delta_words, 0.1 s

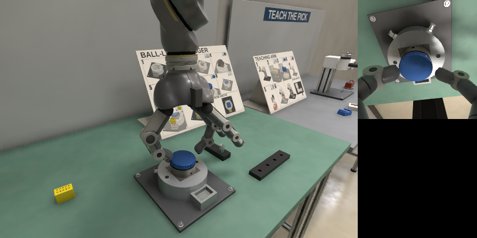R 12 249 356, 3 99 -9, 91 1 42, 54, tips 0 -39 162, 30 123 158, 0 38 165, -30 123 158. Base. Camera 337, 0 43 91, 100 -1 0

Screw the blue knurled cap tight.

R left 1 up 1 ccw 25 open 1t500499500i500501499m500500500r500501499 B500500500
